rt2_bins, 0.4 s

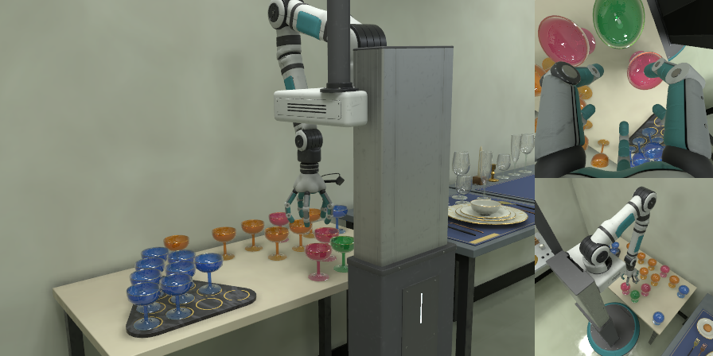R 292 -13 924, 0 1 -100, -7 100 1, 100, tips 0 -58 146, 56 -18 146, 34 47 146, -34 47 146, -55 -18 146. Base. Camera -978 1059 1398, 80 -57 -20, -59 -81 -3

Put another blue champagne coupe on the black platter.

0 114 53 123 128 128 122 92 128 128 128 128 128 128 128 128 128 128 128 128 128 128 128 128 128 128
